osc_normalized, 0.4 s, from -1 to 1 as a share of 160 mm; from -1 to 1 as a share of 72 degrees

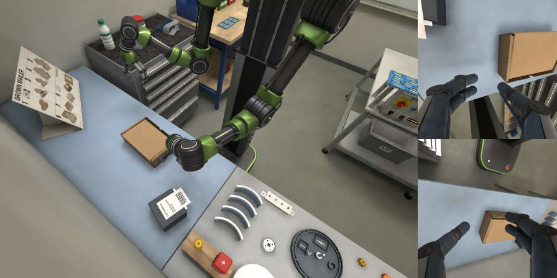R 375 -426 1061, 12 40 -91, -31 89 35, 59, tips 0 -39 145, 12 37 146, -12 37 147. L 556 -10 1014, -18 -27 -95, -19 -93 30, 33, tips 0 26 146, 12 -24 147, -12 -25 147. Base. Camera 828 300 1711, -49 -29 -82, -59 80 7

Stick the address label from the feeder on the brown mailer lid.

[-0.002, 0.000, 0.001, 0.000, 0.000, 0.000, 0.06, 0.000, 0.000, 0.000, 0.000, 0.000, 0.000, 0.000, 0.000, 0.000, 0.106, 0.206, -0.128, 0.040, -0.353, -0.302, 0.47, 0.000, 0.000, 0.000, 0.000, 0.000, 0.000, 0.000, 0.000, 0.000, 0.000, 0.000, 0.000]
